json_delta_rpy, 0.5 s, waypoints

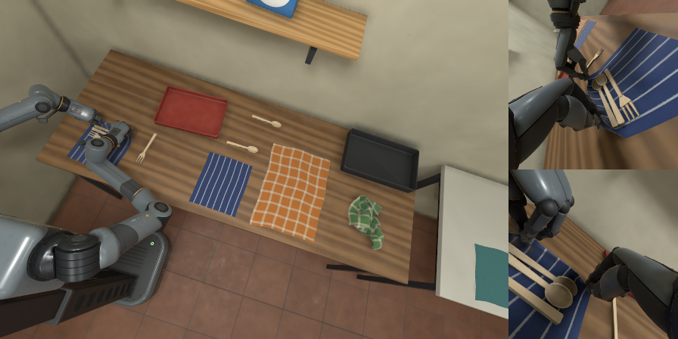R 583 -3 47, 29 -2 -96, 96 -6 29, 0, tips 17 41 123, 24 49 125, 6 48 124, -14 43 56. L 598 144 53, 28 -3 -96, 4 100 -2, 0, tips 15 -38 125, 24 -49 125, 6 -46 124, -14 -43 56. Base. Camera 168 -585 1146, 35 -2 -94, 24 -96 11

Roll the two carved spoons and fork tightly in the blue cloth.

{"right": {"position": {"x": -15.7, "y": 0.2, "z": -3.3}, "rotation": {"roll": -0.3, "pitch": -9.7, "yaw": -0.4}, "thumb": {"thumb_x": 3.1, "thumb_y": 19.1, "thumb_z": -7.7}, "index": {"index_x": -0.9, "index_y": -11.1, "index_z": -4.7}, "middle": {"middle_x": 0.0, "middle_y": -8.8, "middle_z": -5.3}, "ring": {"ring_x": 0.2, "ring_y": -0.6, "ring_z": 0.4}}, "left": {"position": {"x": -18.7, "y": 0.8, "z": -1.6}, "rotation": {"roll": -0.8, "pitch": -9.8, "yaw": 0.4}, "thumb": {"thumb_x": 5.2, "thumb_y": -30.3, "thumb_z": -13.3}, "index": {"index_x": -1.0, "index_y": 15.6, "index_z": -6.8}, "middle": {"middle_x": 0.0, "middle_y": 11.5, "middle_z": -7.0}, "ring": {"ring_x": 0.2, "ring_y": 0.7, "ring_z": 0.7}}}
